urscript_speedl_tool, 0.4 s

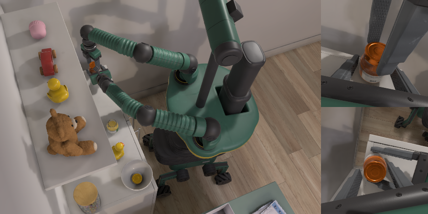R -283 1492 1129, 0 100 0, 75 0 -67, 62. L -282 1538 1129, -39 50 77, 89 0 45, 73. Base. Camera 2361, 6 86 50, 100 -6 0

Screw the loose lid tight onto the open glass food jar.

speedl(in_tool([0.000, 0.000, -0.010, 0.00, 0.00, 0.00]), a=5) # right
rq_move(92) # right
speedl(in_tool([0.000, 0.000, -0.007, 0.00, 0.00, 0.00]), a=5) # left
rq_move(71) # left
set_base([0.000, 0.000, 0.000])
